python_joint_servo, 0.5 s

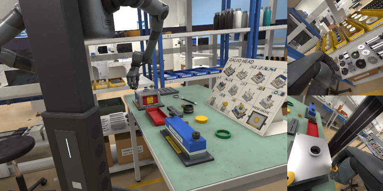R joints 79 34 -124 73 -41 63 35, 400 -100 107, 0 0 -100, -99 16 0, 15, tips 16 31 123, 25 62 124, 6 63 123, -13 40 63. L joints -39 49 -24 120 -19 -59 96, 301 375 88, 0 -1 -100, -71 -70 1, 12, tips 16 -32 123, 25 -61 124, 6 -61 125, -13 -40 67. Torso joints 861. Base. Camera -687 -522 377, 91 31 -28, 30 -95 -8
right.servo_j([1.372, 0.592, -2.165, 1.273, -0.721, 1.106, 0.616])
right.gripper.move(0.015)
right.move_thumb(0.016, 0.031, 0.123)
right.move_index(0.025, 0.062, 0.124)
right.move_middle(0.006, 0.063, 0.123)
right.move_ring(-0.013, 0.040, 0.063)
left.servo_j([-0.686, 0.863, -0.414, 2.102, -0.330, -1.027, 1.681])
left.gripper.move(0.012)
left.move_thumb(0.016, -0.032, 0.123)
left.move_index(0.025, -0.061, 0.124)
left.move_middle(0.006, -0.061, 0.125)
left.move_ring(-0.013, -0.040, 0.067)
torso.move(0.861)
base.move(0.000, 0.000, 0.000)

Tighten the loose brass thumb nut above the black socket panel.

right.servo_j([1.221, 0.952, -2.087, 1.625, -0.507, 0.475, 1.185])
right.gripper.move(0.001)
right.move_thumb(0.019, 0.044, 0.119)
right.move_index(0.025, 0.057, 0.122)
right.move_middle(0.006, 0.058, 0.122)
right.move_ring(-0.013, 0.041, 0.058)
left.servo_j([-0.687, 0.863, -0.412, 2.102, -0.329, -1.025, 1.681])
left.move_middle(0.006, -0.061, 0.124)
